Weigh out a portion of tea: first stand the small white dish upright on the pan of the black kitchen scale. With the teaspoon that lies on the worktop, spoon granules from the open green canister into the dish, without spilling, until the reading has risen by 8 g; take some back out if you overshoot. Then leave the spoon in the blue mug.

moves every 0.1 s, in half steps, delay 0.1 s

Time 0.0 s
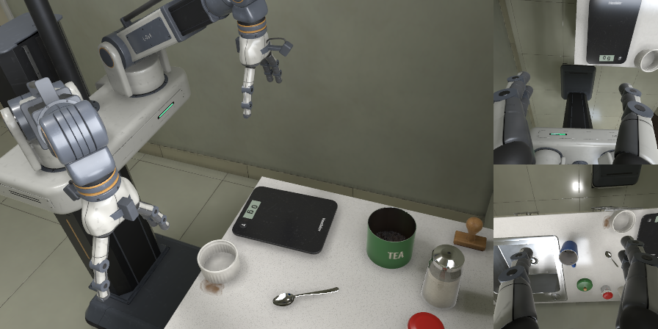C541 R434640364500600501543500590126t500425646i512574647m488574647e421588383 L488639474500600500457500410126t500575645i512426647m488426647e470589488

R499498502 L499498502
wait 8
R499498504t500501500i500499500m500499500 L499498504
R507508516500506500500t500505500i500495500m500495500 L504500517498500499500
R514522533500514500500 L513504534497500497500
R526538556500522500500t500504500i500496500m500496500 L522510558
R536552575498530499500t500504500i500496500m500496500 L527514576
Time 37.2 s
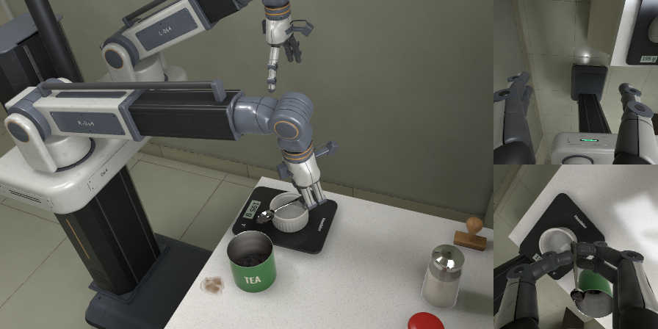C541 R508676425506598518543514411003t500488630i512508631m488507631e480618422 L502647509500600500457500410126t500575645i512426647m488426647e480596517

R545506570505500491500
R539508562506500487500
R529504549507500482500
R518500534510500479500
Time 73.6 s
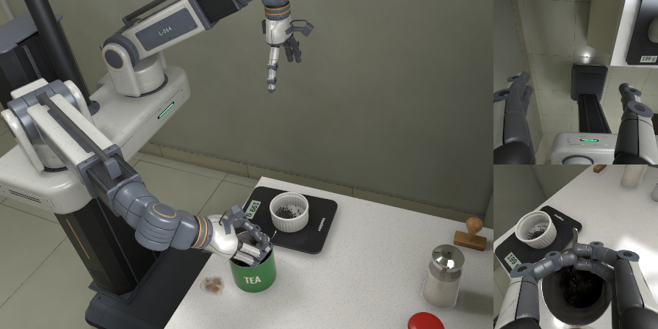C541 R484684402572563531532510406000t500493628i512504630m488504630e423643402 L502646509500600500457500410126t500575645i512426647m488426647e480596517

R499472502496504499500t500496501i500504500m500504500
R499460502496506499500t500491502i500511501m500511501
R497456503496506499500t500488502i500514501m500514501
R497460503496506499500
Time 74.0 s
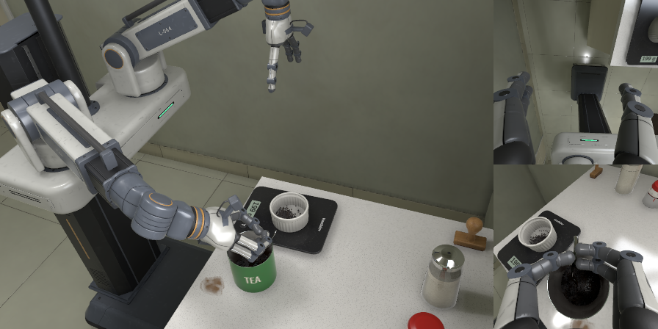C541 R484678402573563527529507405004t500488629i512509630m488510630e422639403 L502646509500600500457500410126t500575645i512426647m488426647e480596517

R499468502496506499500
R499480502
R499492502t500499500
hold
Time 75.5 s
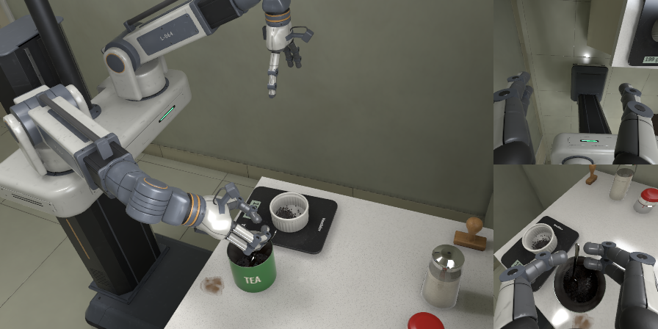C541 R484673402574563523526505403021t500480630i512518631m488518631e421634406 L502651509500600500457500410126t500575645i512426647m488426647e480599517

Re501506498 L499526502e500528500
Re501504498 L499526502e500528500
Re501506498 L499532502e500534500
Re501508498 L499534502e500538500
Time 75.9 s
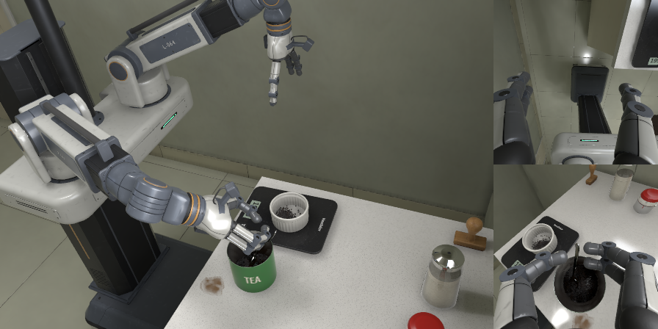C541 R484672402574563523526505404021t500480630i512518631m488518631e421636406 L502657509500600500457500410126t500575645i512426647m488426647e480605517

Re501508498 L499536502e500540497
Re501508498 L497536500e500540500
Re501506498 L498538499e500540500
R499496502e501506498 L500540500e500542500
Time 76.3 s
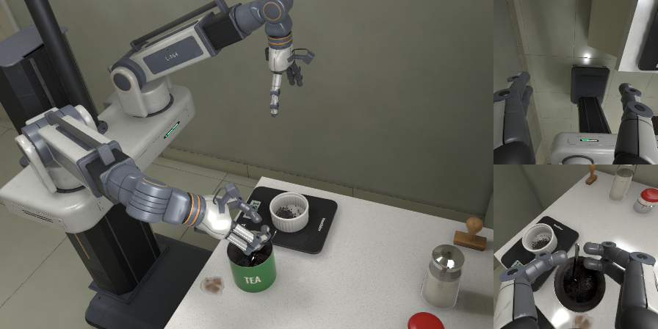C541 R484673402574563523526505403021t500480630i512518631m488518631e421637406 L502666509500600500457500410126t500575645i512426647m488426647e480614517

Re501508498 L499542502e500544500
Re501510498 L499544502e499546502
Re503508497 L499544502e499546502
Re503508497 L499544502e500546500
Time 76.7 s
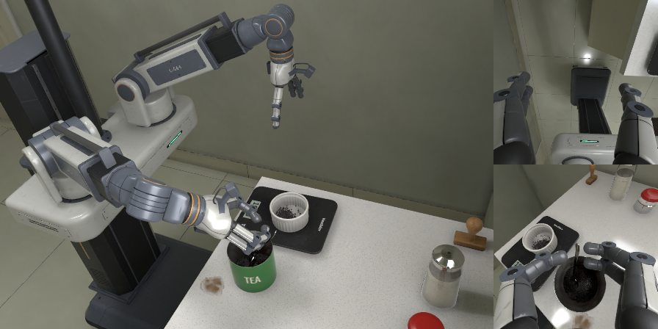C541 R484672402574563523526505403021t500480630i512518631m488518631e422639406 L502676509500600500457500410126t500575645i512426647m488426647e480623517

Re503508497 L499538502e500540500
Re501508498 L499532502e500534500
Re503508497 L497534500e499538502
Re503508497 L497536500e500540500
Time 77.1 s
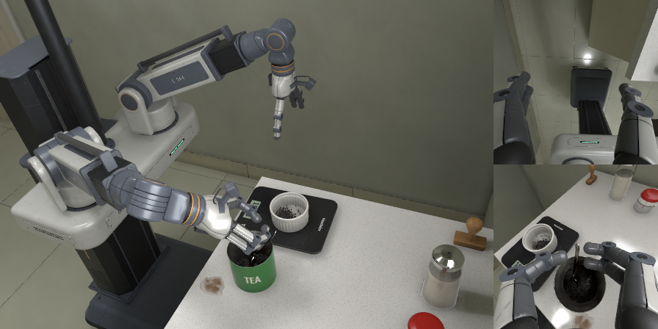C541 R484672402574563523526505403021t500480630i512518631m488518631e422641405 L502684509500600500457500410126t500575645i512426647m488426647e480632517

Re503508497 L499534502e500536500
Re501506498 L499530502e500532500
Re501508498 L499530502e500532500
Re503508497 L500534500e500536500
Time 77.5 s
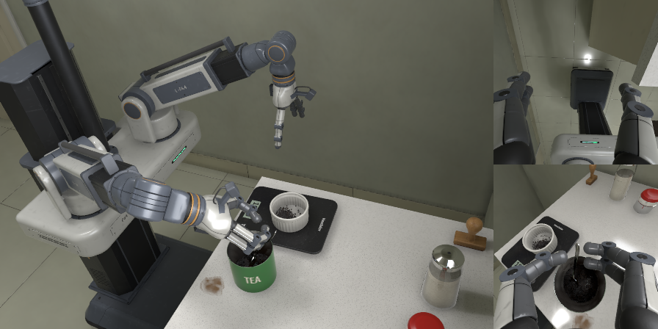C541 R484672402574563523526505404021t500480630i512518631m488518631e422642405 L502692509500600500457500410126t500575645i512426647m488426647e480640517

Re503508497 L500536500e500540500
Re503508497 L499536502e500540500
Re503508497 L497534500e500538500
R499498502e503508497 L499532502e500536500
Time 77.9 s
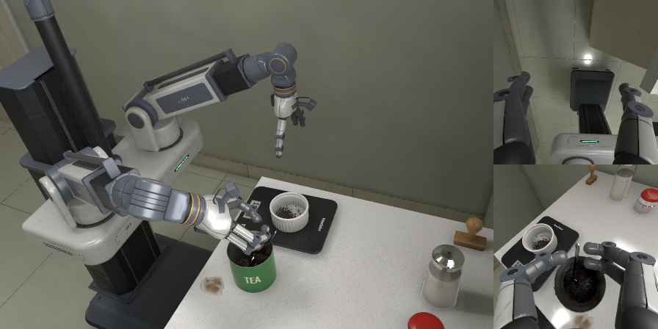C541 R484672402574563523526505403021t500480630i512518631m488518631e423644405 L502700509500600500457500410126t500575645i512426647m488426647e480648517

Re503508497 L499530502e500534500
Re501506498 L499526502e500530500
Re501506498 L499522502e500524497
Re501504498 L500520500e500522500
